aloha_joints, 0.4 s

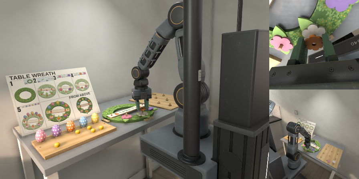R joints -9 0 140 0 41 33, 339 42 52, 0 0 -100, -41 -91 0, 35. Torso joints 454. Base. Camera -385 625 347, 78 -58 -21, -61 -79 -6
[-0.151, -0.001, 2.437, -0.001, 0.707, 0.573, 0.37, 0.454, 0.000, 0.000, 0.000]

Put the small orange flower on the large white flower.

[-0.149, 0.014, 2.441, 0.001, 0.688, 0.622, 0.27, 0.454, 0.000, 0.000, 0.000]
